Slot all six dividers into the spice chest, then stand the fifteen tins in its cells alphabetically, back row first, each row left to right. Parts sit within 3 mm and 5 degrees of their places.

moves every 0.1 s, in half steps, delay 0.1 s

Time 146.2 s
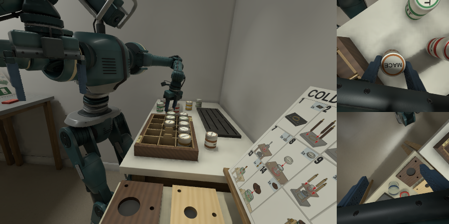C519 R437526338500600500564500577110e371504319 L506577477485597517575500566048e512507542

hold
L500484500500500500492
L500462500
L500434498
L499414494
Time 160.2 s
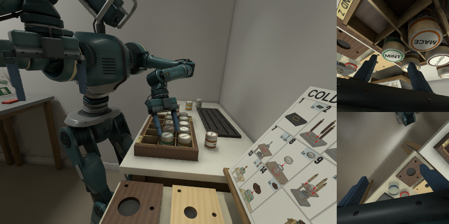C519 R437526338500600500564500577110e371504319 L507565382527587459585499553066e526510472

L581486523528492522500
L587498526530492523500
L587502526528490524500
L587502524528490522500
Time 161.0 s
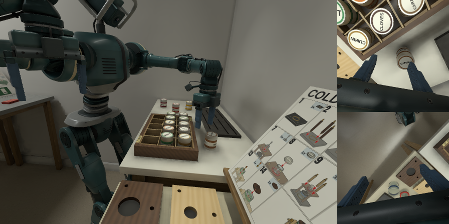C519 R437526338500600500564500577110e371504319 L541564391500600499577501564066e524508466

L534534513511496506500
L517530507506498501500
hold
hold
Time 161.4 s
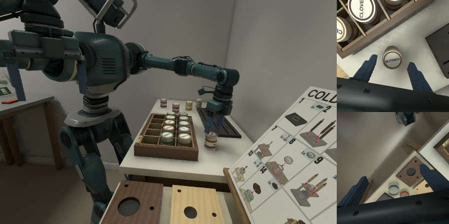C519 R437526338500600500564500577110e371504319 L549570394492599509575500566066e520511457

L500500500500500500500
hold
hold
L500514498
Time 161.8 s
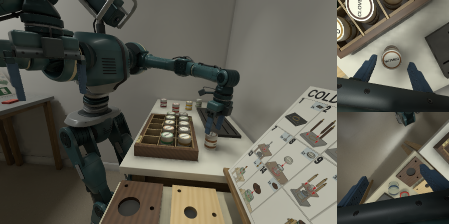C519 R437526338500600500564500577110e371504319 L549570394492599509575500566066e520511457

L498526498
L498532498
L500530500500500500474
L500522500
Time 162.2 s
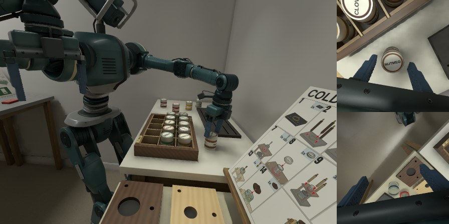C519 R437526338500600500564500577110e371504319 L549576394492599509575500566066e519514456

L500510500
hold
hold
hold
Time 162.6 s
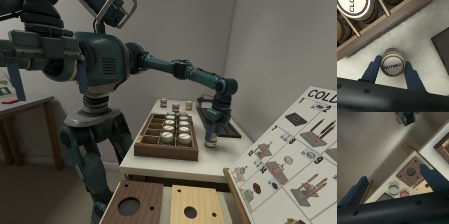C519 R437526338500600500564500577110e371504319 L549578394492599509575500566048e519515455

hold
L500484500e503482506
L500462500
L500430500
L494410503
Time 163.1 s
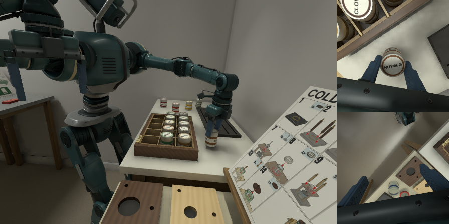C519 R437526338500600500564500577110e371503319 L549572394492599509575500566048e520512456

L479414520
L460432539
L440460556
L428484568e528490595
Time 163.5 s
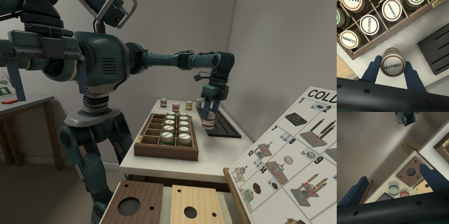C519 R437526338500600500564500577110e371503319 L541555402493599509575500566048e526503470

L423496573
L421500574
L421502574
L423502573
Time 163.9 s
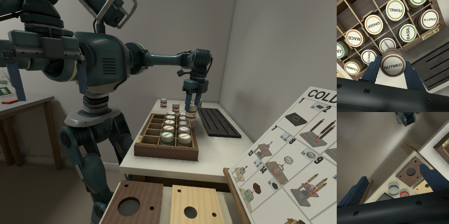C519 R437526338500600500564500577110e371504319 L526554416493599509575500566048e529503485

L422502571
L420502572e497500559
L420502572e495496558
L421502574
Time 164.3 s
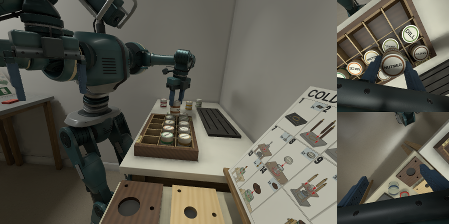C519 R437526338500600500564500577110e371503319 L507554434493599509575500566048e529503503

L425506573
L430510566
L447518547
L470522527
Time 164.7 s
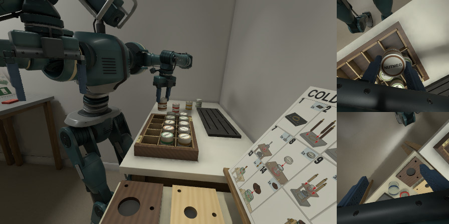C519 R437526338500600500564500577110e371503319 L493556448493599509575500566048e527505512

L486516512
hold
hold
hold
L500512500
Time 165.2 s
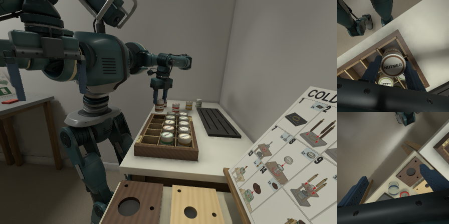C519 R437526338500600500564500577110e371503319 L491558450492599509575500566048e527506513

L498526500
L498542500
L500554500
L500554500
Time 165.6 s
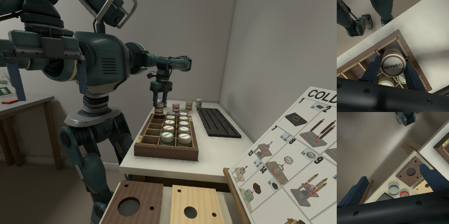C519 R437526338500600500564500577110e371503319 L491565450492599509575500566048e527511513

L500546500500500500500
L500532500e500508500
L500520500e500502498
L502510500
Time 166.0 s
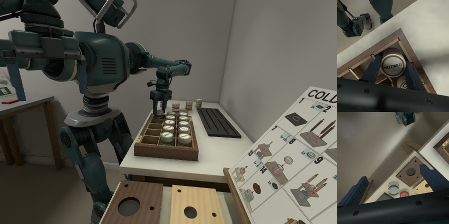C519 R437526338500600500564500577110e371503319 L491574450492599509575500566048e526514513

L500506500500500500512
hold
hold
hold
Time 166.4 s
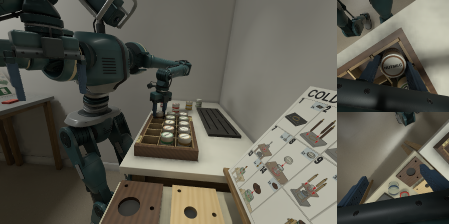C519 R437526338500600500564500577110e371503319 L491576450492599509575500566057e526515513

hold
hold
L500482500
L502464502500500500506
L512450512
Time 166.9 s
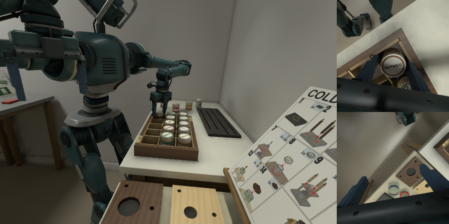C519 R437526338500600500564500577110e371503319 L491574450492599509575500566060e526514513

L527446528498500498500
L547462551
L560480571497500496500
L562492581495500495500
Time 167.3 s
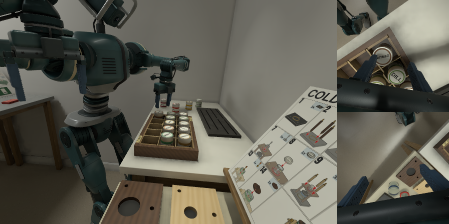C519 R437527338500600500564500577110e371503319 L497564456493599508575500566066e523508524

L556498584495500495500
L549500589497500496500
L541500593497500496500
L534502596495500495500
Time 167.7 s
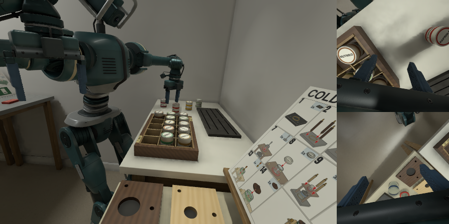C519 R437526338500600500564500577110e371503319 L510563475496600504575500566066e507506548

L528504599495500495500
L520514596497500496500
L514526587497500496500
L508534560
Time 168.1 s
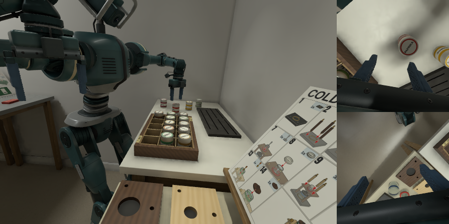C519 R437526338500600500564500577110e371503319 L516564496499600501575500566066e484504564

L503532528e479504509
L501520508
hold
hold
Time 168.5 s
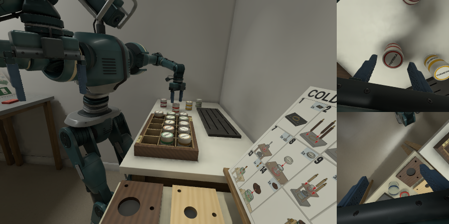C519 R437527338500600500564500577110e371504319 L517571505500600500575500566066e476504567

hold
L502512500
L502524500
L500530500
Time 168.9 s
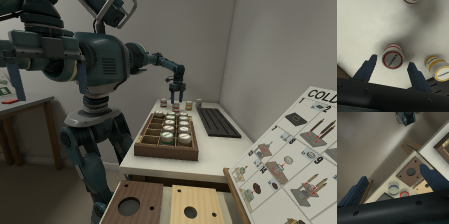C519 R437526338500600500564500577110e371504319 L517573504500600500575500566066e477504567

L500530500500498498474
L500522500
L500510500
hold
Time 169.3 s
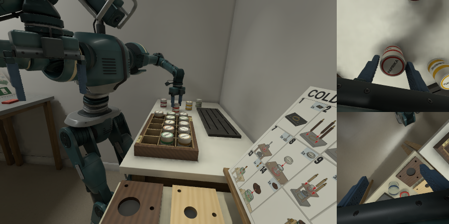C519 R437526338500600500564500577110e371504319 L517578505500600500575500567052e478504566

hold
hold
hold
L500484498
L500464498
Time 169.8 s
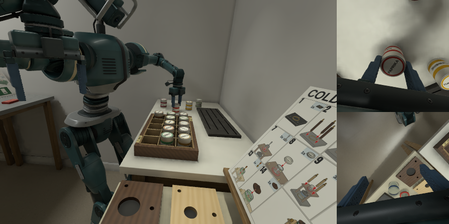C519 R437526338500600500564500577110e371504319 L517578504500600500575500567048e478504566

L500434500
L499414496
L497418472
L495432446
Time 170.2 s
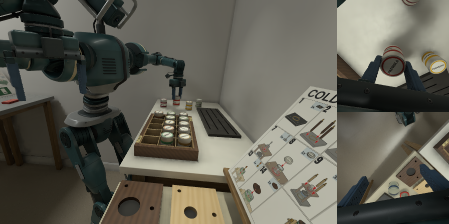C519 R437526338500600500564500577110e371504319 L517562503501600500574499567048e476503567

L493458422
L489482407
L482494402e602500439
L478498400e598496429
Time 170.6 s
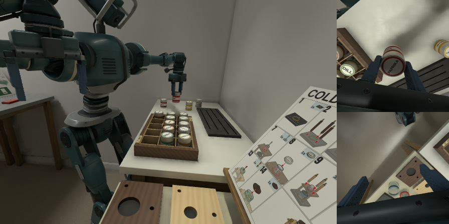C519 R437526338500600500564500577110e371504319 L515555485501600500574499567048e492504560

L471500399e594496418
L468500402e585498409
L464500405e577498402
L459500407e568500394
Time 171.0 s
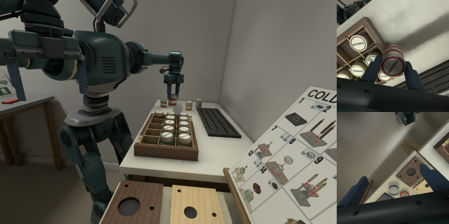C519 R437526338500600500564500577110e371503319 L508554463501600500575499567048e513504541

L455500408e555500388
L451500409e548498383
L448504415e534496387
L447510424
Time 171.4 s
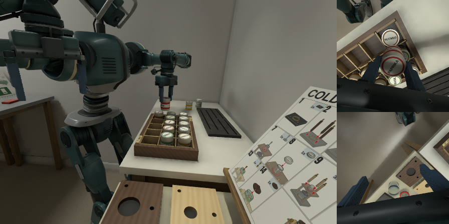C519 R437526338500600500564500577110e371503319 L498555443501600500574499567048e526503516

L461518446
L477520469
L490514489
L498504498
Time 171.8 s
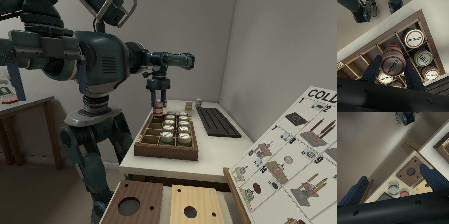C519 R437526338500600500564500577110e371503319 L490559433501600500574500567048e529505497

hold
hold
hold
L498512502
L496526503
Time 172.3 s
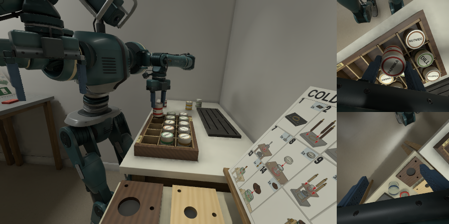C519 R437526338500600500564500577110e371503319 L490560433501600500574500567048e529506497

L498540500
L500552500
L500554500
L500546500
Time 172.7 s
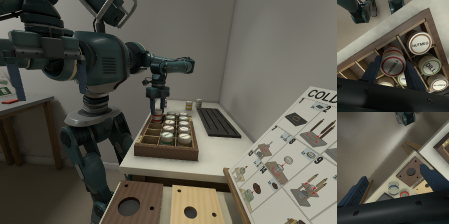C519 R437526338500600500564500577110e371503319 L490569433500600500575500567048e529510497

L500534500
L500520500
L500510500
L500506500500500500512
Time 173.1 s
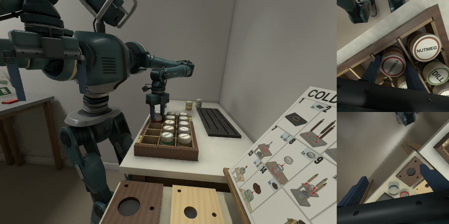C519 R437526338500600500564500577110e371503319 L490575433500600500574500567048e529515498

hold
hold
hold
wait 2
L500482500
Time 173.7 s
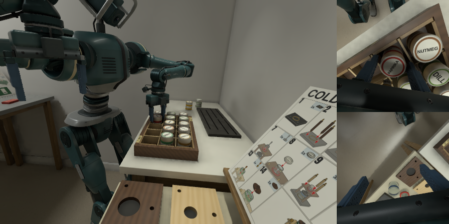C519 R437526338500600500564500577110e371503319 L490576433500600500575500567060e528515498

L502462502500500500506
L511450516e501464518
L524446535500498500500
L538460559
